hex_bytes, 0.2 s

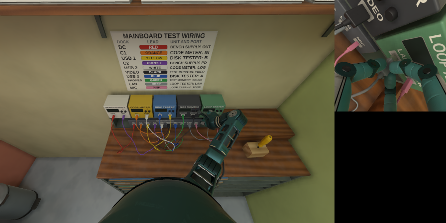R 249 651 497, 1 68 73, 87 -36 33, 9, tips 0 -16 151, 6 4 149, -13 8 152. Base. Head 0 50. Camera 814, 0 77 64, 100 0 0

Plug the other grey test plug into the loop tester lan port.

81680C817800800800FFF800800800800800800800800800800800800800800
